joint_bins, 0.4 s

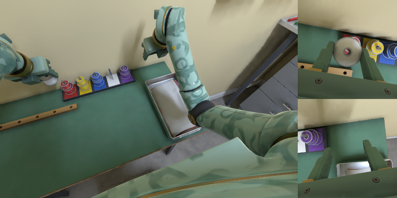R joints 41 4 -9 108 133 140 132, 575 -198 151, 50 5 -87, 10 -99 0, 57. L joints 57 34 -41 101 75 -112 75, 602 221 147, 50 -2 -87, -3 -100 0, 48. Torso joints 302. Base. Head -20 57. Camera 146 -24 524, 51 -19 -84, -35 -94 0

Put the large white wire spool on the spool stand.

128 140 132 133 131 136 127 139 137 102 114 120 123 125 128 87 128 128 128 128 128 128
